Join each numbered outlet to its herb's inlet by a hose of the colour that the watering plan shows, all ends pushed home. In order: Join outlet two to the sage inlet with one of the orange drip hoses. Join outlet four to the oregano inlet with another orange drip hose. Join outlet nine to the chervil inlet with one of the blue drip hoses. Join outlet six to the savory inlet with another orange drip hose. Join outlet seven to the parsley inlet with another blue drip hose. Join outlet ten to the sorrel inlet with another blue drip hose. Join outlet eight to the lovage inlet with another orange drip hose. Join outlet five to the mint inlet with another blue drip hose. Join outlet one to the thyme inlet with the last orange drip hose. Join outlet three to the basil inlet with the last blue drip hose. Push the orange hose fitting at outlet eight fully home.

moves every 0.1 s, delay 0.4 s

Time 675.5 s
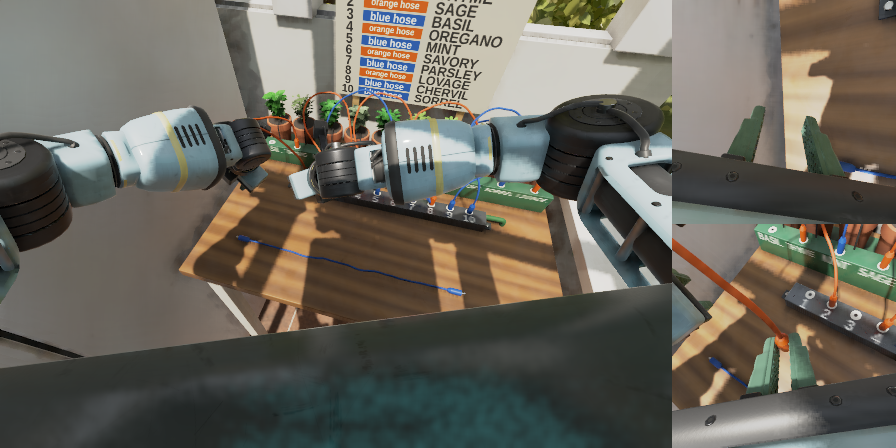C554 R481620366469571563590500544012e570559316 L435631379461581543567557452040e410558300

hold
hold
hold
R500501507
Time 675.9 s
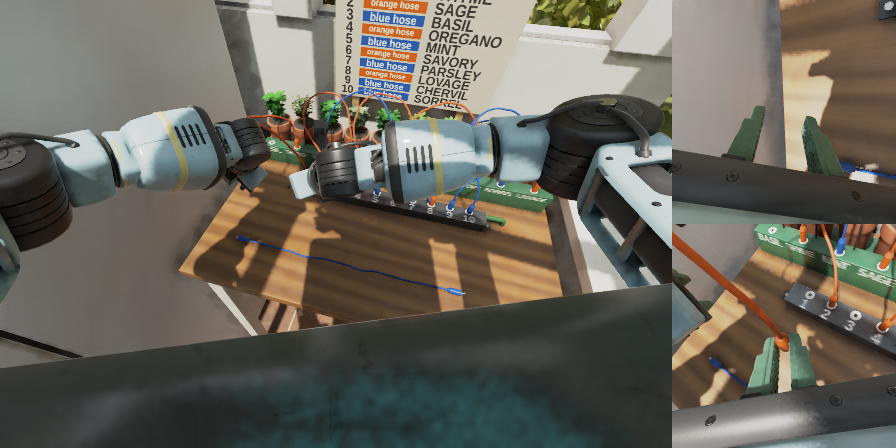C553 R481620366469571563590500544012e570559317 L435631380461581543567557452040e410558301

R500501515 L501500499500499500500
R499501521
R498501526
R497502531500499500500 L499500501
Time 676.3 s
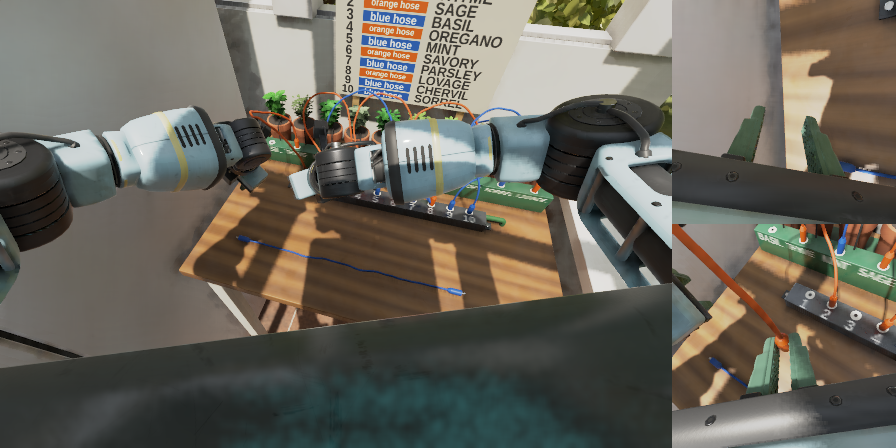C554 R481620366469571563590500544012e570559317 L435631380461581543567557452040e410558301

R497503534500498500500e485498501 L499500500499501502500
R497506536500498500500e482500501 L498498494494505508500
R497510535500498500500e480506500 L496497488488509514500
R498519531500498500500e478513499 L496497486484511516500
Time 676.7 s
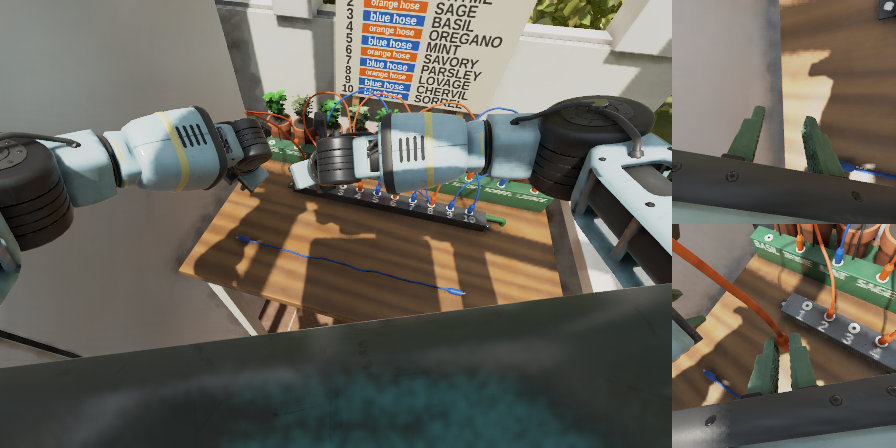C554 R481621375469571563590500544012e568559317 L436631379461581543567557453040e410558301

R498523527501498500500e477516497 L496496488483512516500
R498528520501498500500e477519495 L496497488483513516500
R498530514 L496498488483513515500
R499528508 L496498488483512514500
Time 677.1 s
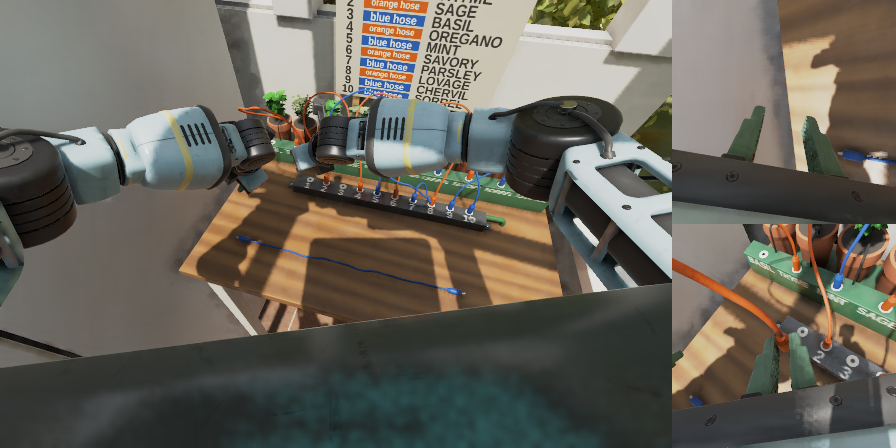C554 R480624390468571562589500546012e560560317 L435631377454580539557560443040e412557301

R500524504 L497499488482512514500
R500520503 L498501487482513513500
R499516502 L499503486482514512500
R499509501 L499509480482515510500
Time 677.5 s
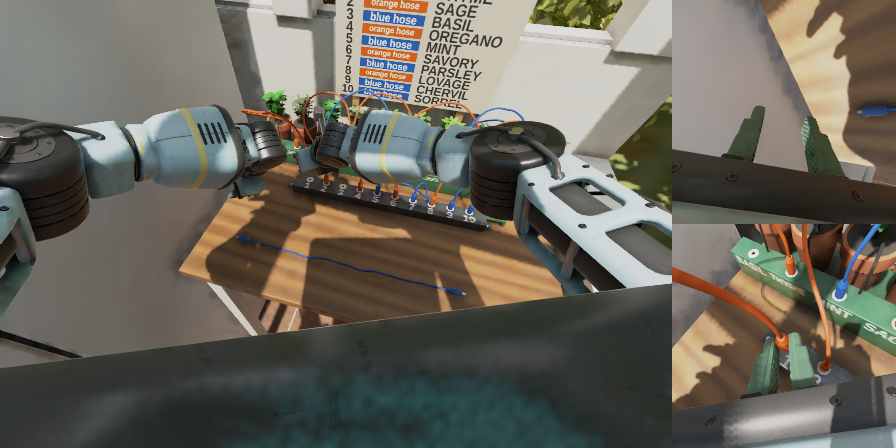C554 R479635399466571562587500549012e550568315 L433629371442576529529553421040e417556303

L502516475481515508500
R500500501 L506526475481515505500e502507500
L511534478482514502500e507513499
L512534484487510501500
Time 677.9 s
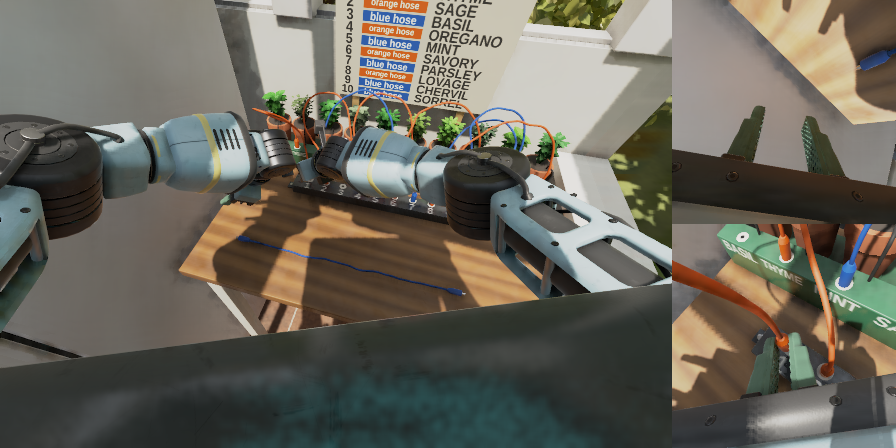C554 R479643401466571562587500549012e544574313 L431630366432570523503533406040e421556303

L510526489494505500500
L505516494498502500500
L502505498
hold
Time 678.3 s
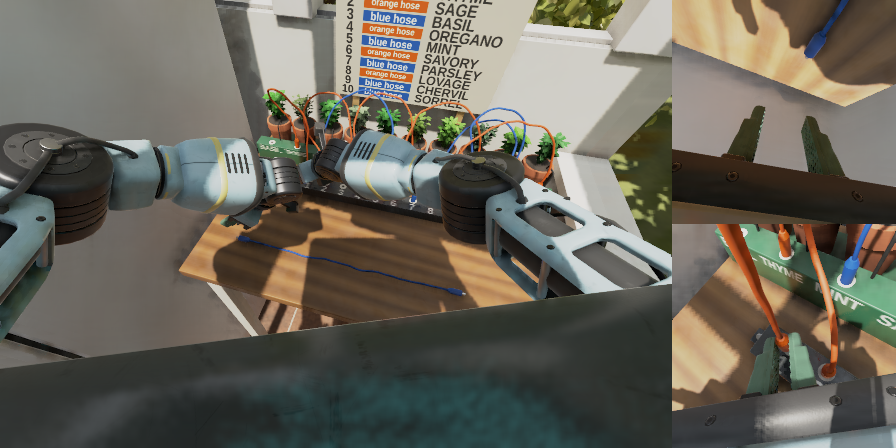C554 R479644401466571562587499549012e543575312 L434640355431570519479506403040e422559303

hold
hold
hold
hold
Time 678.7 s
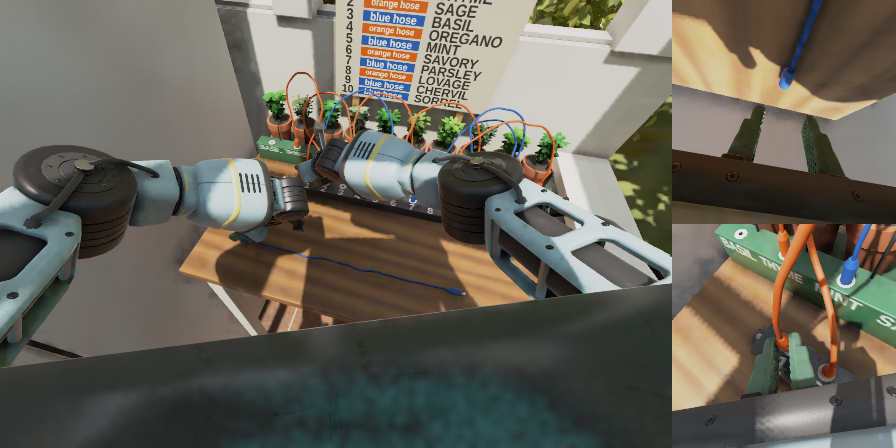C554 R479644401466571562587499549012e543575312 L437648353432570519474500404040e425564303

hold
hold
hold
hold
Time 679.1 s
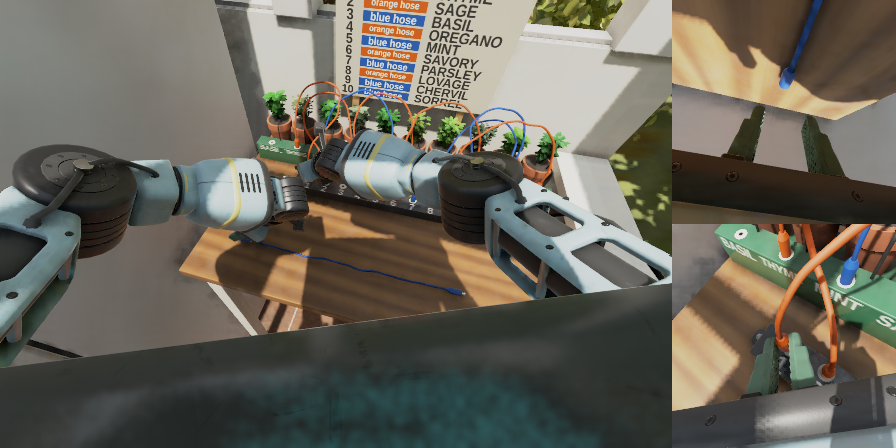C554 R479644401466571562587499549012e543575312 L437648353432571519474500404040e425564303

hold
hold
hold
hold
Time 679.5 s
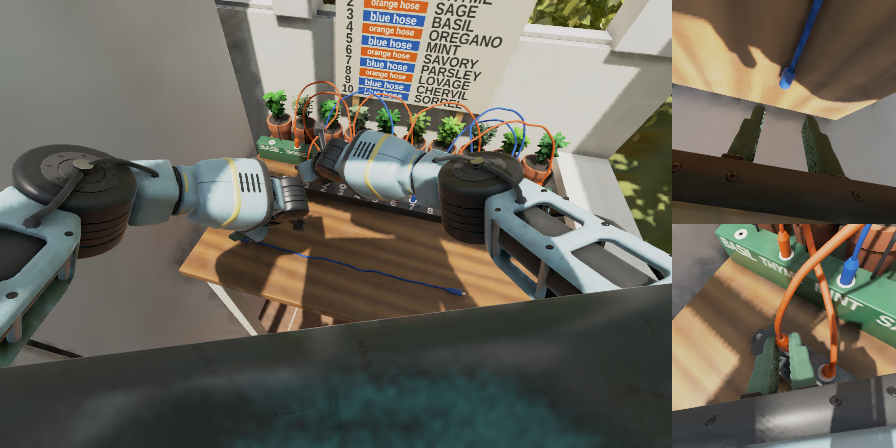C554 R479644401466571562587499549012e543575312 L437648353432571519474500404040e425564303

R500502501
R501504502
R501505502
R501504501
R500505500
R501506500
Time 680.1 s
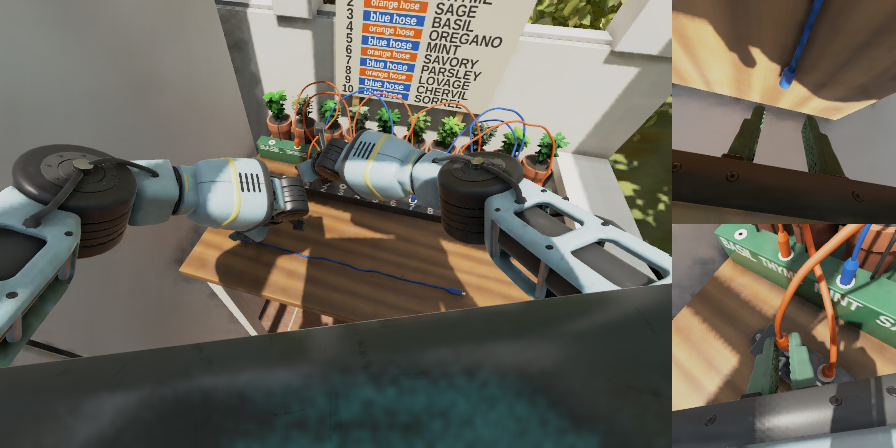C554 R479644401466571562587499549012e542575312 L437648353432571519474500403040e425564303

R500506500
R500505501
R500506500
R500507500
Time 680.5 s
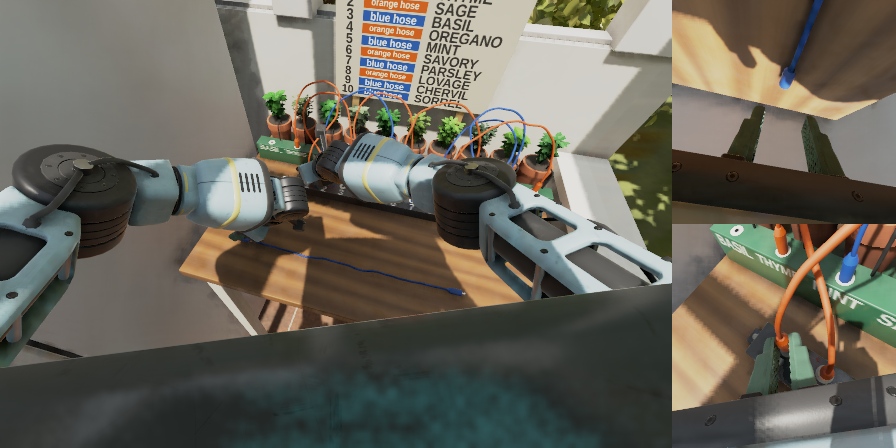C554 R479646402466571562587499549012e541577311 L437648353432571519474500403040e425564303

R500508500
R500509500 L500501501
R501510500
R501510500
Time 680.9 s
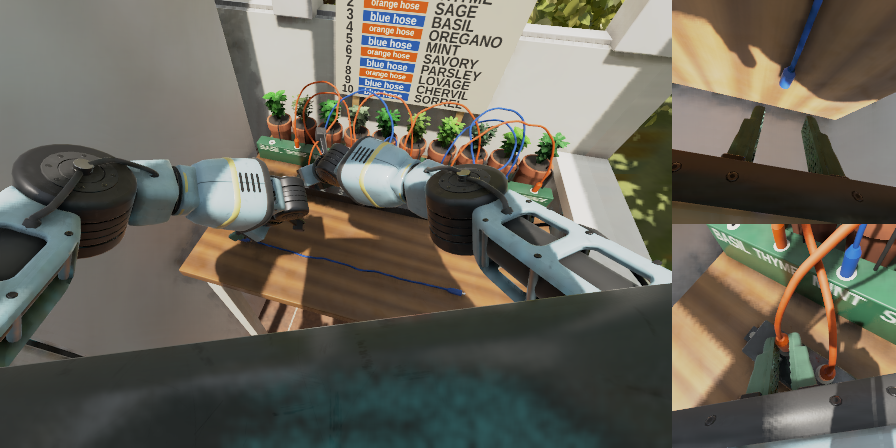C554 R479649402466571562587499549012e539579310 L437648353432571519474500403040e425564303

R500508500
hold
R501506500
R501503500
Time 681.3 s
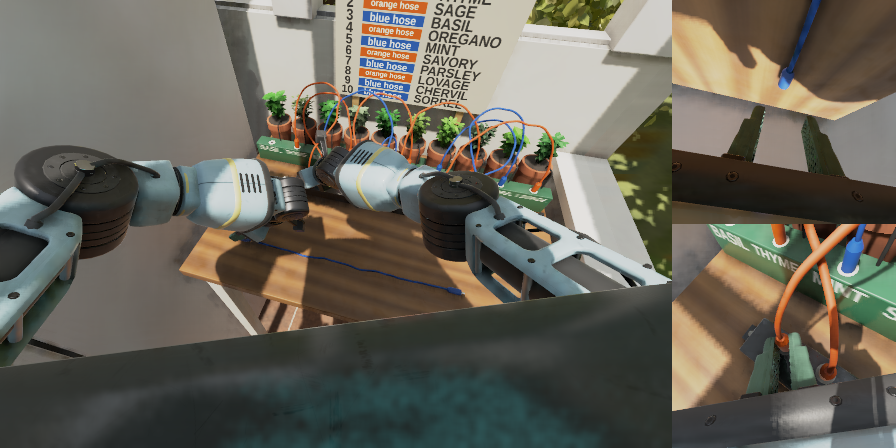C553 R479650403466570562587500549012e536580309 L437648353432571519474500404040e425564303

R501501500
R500499500
R500499500500500499500
hold
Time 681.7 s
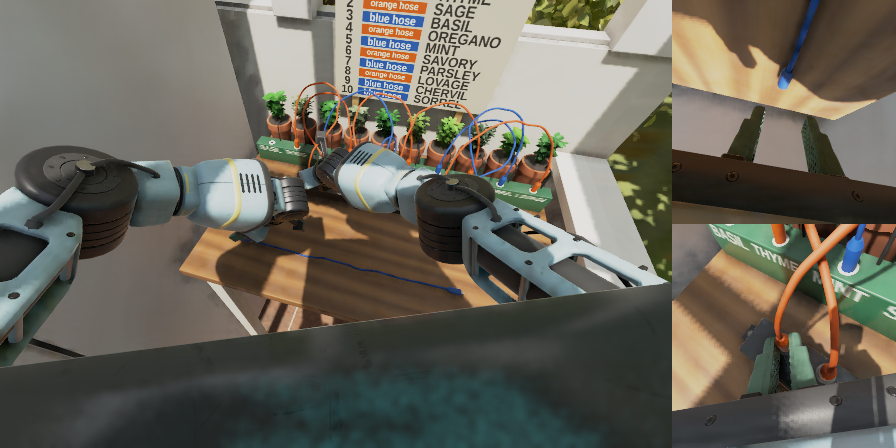C553 R479650403466570563587499549012e536581309 L437648353432571519474500404040e425565303

hold
hold
R500499500500500500514
hold
